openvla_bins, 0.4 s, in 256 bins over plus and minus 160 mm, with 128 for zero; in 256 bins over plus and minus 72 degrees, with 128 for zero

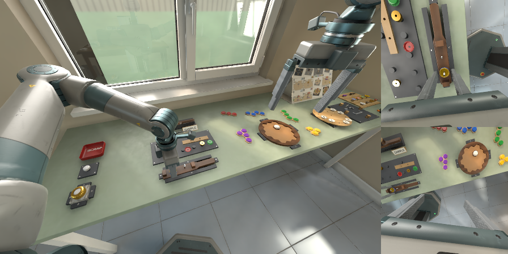R 325 -64 395, 0 74 67, 100 6 -7, 128. L -78 180 549, 0 74 67, 31 64 -70, 44. Camera 541, 0 -74 -68

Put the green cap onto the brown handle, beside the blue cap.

128 128 128 128 128 128 255 153 93 127 128 137 137 88
